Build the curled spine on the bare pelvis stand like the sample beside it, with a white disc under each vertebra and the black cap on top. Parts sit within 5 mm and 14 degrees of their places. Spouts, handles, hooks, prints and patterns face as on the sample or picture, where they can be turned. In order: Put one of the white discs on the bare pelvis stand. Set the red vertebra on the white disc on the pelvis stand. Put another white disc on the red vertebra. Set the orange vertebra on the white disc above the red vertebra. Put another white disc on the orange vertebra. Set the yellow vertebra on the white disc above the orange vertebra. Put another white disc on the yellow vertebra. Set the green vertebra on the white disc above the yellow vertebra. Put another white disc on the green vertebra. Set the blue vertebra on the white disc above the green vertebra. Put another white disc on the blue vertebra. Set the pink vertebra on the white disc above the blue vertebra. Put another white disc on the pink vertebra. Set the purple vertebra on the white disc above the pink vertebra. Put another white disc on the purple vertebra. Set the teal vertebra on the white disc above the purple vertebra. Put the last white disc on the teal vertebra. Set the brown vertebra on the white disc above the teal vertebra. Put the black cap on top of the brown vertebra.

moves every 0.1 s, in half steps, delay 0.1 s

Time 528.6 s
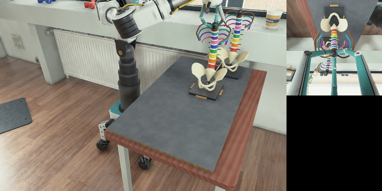C534 R582582521527585546446474580018t500486699i512507699m485509698e485560468

R498496504500500500500t499514495i481491492m520486491
Rt499517494i478489491m523485490
Rt499519493i475488489m525484488
Rt500510497i487494495m513492495
Rt500499500i501500500m500500501
Ri501501500m499500500
Rt500499500i501501500m499501500
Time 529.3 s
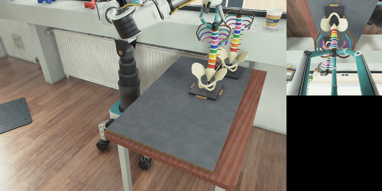C534 R582582521527585546446474580021t500483699i513507699m484509699e485560468

Rt500499500i501501500m499501499
Rt500498500i502501500m498501500
Rt500491500i509505500m493504500
Rt500487500i513508500m489507500
Rm492505500
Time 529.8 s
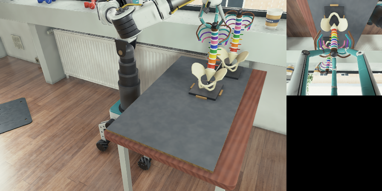C534 R582582521527585546446474580035t500476699i520511699m478512699e485560468

Rt500495500
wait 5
R500498503
R498494501
R496488498
R488474491
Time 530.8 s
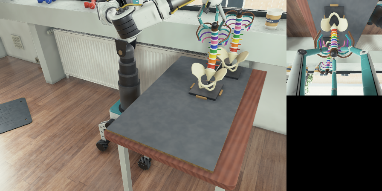C534 R582582521527585546446474580051t500468699i527516699m472516699e485560468

R483458483
R469444481
R453438487
R439440498
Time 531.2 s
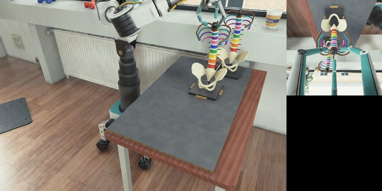C534 R579576518527585546446474580051t500468699i528516699m472516699e483558468

R431448511
R431458518
R439470522
R453478520
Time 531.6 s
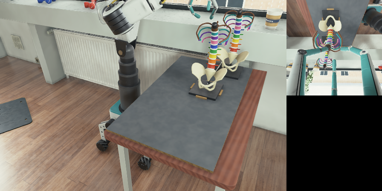C534 R568568518527585546446474580051t500468699i528516699m472516699e477555466

R466486518
R479492513
hold
hold
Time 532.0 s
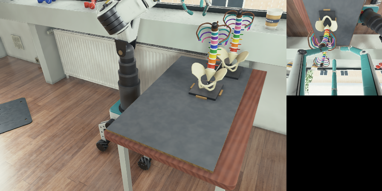C534 R562565521527585546446474580051t500468699i528516699m472516699e473554465

hold
hold
hold
hold
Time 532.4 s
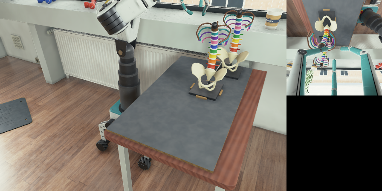C534 R561565521527585546446474580051t500468699i528516699m472516699e473554465

hold
hold
hold
hold
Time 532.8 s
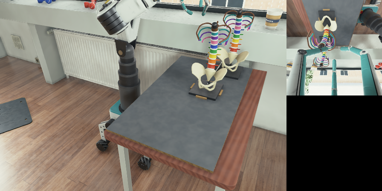C534 R561565521527585546446474580051t500468699i528516699m472516699e473554465

done
